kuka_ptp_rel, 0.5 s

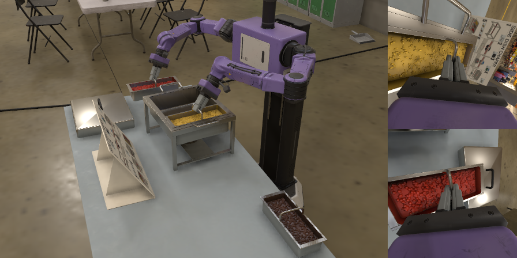R joints 139 100 40 125 54 72 -68, 486 -374 187, 52 14 -84, 84 -23 49, 7. L joints 90 41 90 118 16 102 131, 554 105 235, 68 6 -73, 73 -14 67, 8. Torso joints 734. Base. Camera 1472 1359 1092, -50 -69 -52, -81 59 -2

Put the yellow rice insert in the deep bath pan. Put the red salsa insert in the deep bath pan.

R: PTP_REL {A1 1.77, A2 -0.98, A3 3.35, A4 0.56, A5 1.42, A6 5.13, A7 -1.29}
R: GRIP(0.4)
L: PTP_REL {A1 -0.08, A2 -0.14, A3 -0.13, A4 -0.42, A5 0.29, A6 -0.08, A7 -0.26}
L: GRIP(31.2)
